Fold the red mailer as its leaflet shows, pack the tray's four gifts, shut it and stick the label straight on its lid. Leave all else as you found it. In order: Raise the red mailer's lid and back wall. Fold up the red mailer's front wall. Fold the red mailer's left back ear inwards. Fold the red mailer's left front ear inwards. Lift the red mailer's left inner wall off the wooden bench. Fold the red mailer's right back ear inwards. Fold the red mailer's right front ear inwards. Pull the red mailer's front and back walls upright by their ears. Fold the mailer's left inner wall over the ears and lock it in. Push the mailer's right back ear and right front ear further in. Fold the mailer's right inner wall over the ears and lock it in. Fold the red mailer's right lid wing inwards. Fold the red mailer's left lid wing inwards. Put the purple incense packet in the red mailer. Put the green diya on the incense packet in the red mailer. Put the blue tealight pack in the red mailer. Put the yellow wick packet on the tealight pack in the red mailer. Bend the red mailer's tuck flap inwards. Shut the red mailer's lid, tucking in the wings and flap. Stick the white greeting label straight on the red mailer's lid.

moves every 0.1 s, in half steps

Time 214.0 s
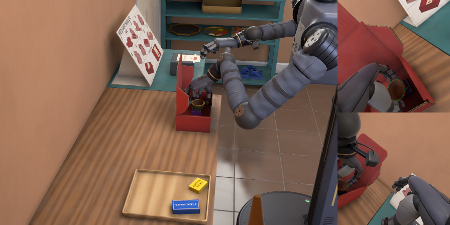C531 R548699700444582487420443482076t515501624i523592625m506592625r490540566l479539559e666673746 L532727657500600499599500488057t515490624i524418625m506417626r490459560l478460554e570695575

L501490496t500499500r500501506l501502506
L507456482r500501505
L511424460l501500504
L519436425r500500502l500500502e488492442
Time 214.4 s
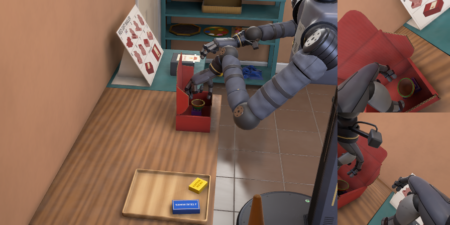C531 R548700700444582487420442482076t515501624i523592625m506592625r490540566l479539559e666673746 L534716651499600500599501488057t515489624i524418625m506417626r490460565l479461559e568694573

L526464395r500500501
L523480380500502500500
L519486377498506499500
L508492378498516499500e530476365
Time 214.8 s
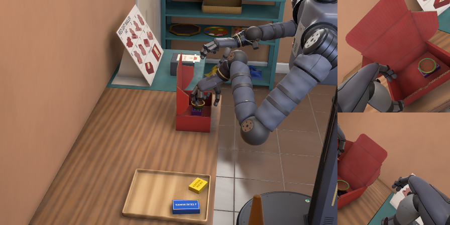C531 R548699700444582487420442482076t515501624i523592625m506592625r490540566l479539559e666673746 L538712625499600500599501484056t515489624i524418625m506417626r490460566l478461560e571694550

L498498378498524499500e538456348
L494500377498526499500e549440347
L492502376500528500500e562420350
L485506378500536500500e569396357
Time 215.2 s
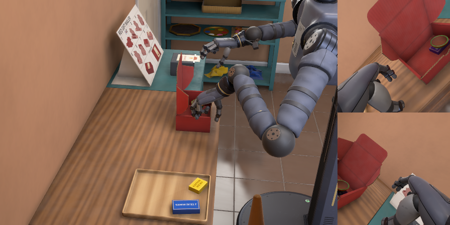C531 R548699700444582487420443482076t515501624i523592625m506592625r490540566l479539559e666673746 L536712597499600499593500463056t515489624i524418625m506417626r490460566l478461560e581681516

L477506382501542498500
L473506381501544498500
L472506382500542500500
L474506389500540500500
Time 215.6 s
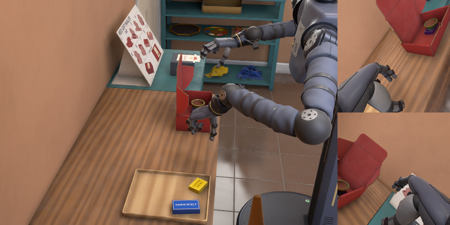C531 R548699700444582487420442482076t515501624i523592625m506592625r490540566l479539559e666673746 L531713572500600499576499435056t515489624i524418625m506417626r490460566l478461560e595654494

L475506397500538500500
L475504400502536501500
L478506403500534500500
L478506403500536500500
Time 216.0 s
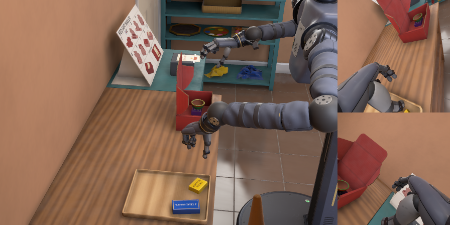C531 R548699700444582487420442482076t515501624i523592625m506592625r490540566l479539559e666673746 L525715549499600499556500417056t515489624i524418625m506417626r490460566l478461560e601642490

L476506396500540500500
L474506386500544500500
L473508383500546500500
L470508384500546500500
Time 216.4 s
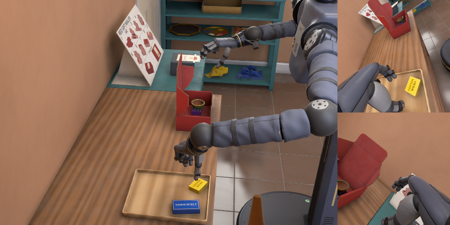C531 R548699700444582487420442482076t515501624i523592625m506592625r490540566l479539559e666673746 L519716524499600500527500404056t515489624i524418625m506417626r490460566l478461560e599646491

L472508388500544500500
L476506396498540499500
L486504437498526499500
L495502481
